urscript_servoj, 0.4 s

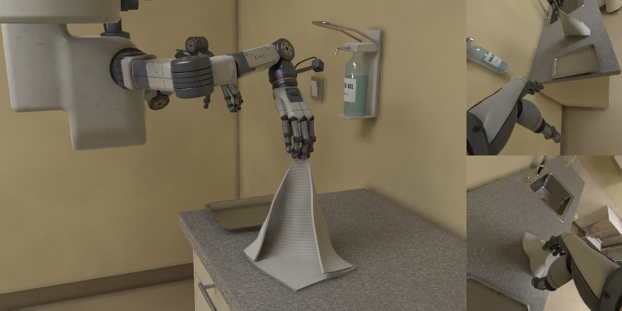R joints 95 77 -87 105 66 -109 110, 394 -410 247, -2 14 -99, 5 -99 -14, 65, tips 15 7 124, 21 87 125, 4 87 125, -12 88 122, -27 89 109. L joints 41 43 -18 127 77 -97 -1, 370 119 260, 1 0 -100, -52 85 -1, 96, tips 15 12 123, 21 -106 124, 4 -106 125, -13 -107 122, -28 -104 102. Torso joints 726. Camera -112 -1451 532, 31 92 -26, 95 -32 -1
servoj([1.6520, 1.3374, -1.5244, 1.8382, 1.1534, -1.8942, 1.9135]) # right
rq_move(82) # right
set_thumb([0.015, 0.007, 0.124]) # right
set_index([0.021, 0.087, 0.125]) # right
set_middle([0.004, 0.087, 0.125]) # right
set_ring([-0.012, 0.088, 0.122]) # right
set_little([-0.027, 0.089, 0.109]) # right
servoj([0.7115, 0.7418, -0.3186, 2.2253, 1.3485, -1.7010, -0.0226]) # left
rq_move(0) # left
set_thumb([0.015, 0.012, 0.123]) # left
set_index([0.021, -0.106, 0.124]) # left
set_middle([0.004, -0.106, 0.125]) # left
set_ring([-0.013, -0.107, 0.122]) # left
set_little([-0.028, -0.104, 0.102]) # left
set_torso([0.726])

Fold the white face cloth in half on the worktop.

servoj([1.7234, 1.4003, -1.4661, 1.9637, 1.1183, -1.9932, 1.8104]) # right
rq_move(81) # right
set_index([0.021, 0.087, 0.126]) # right
set_middle([0.004, 0.086, 0.125]) # right
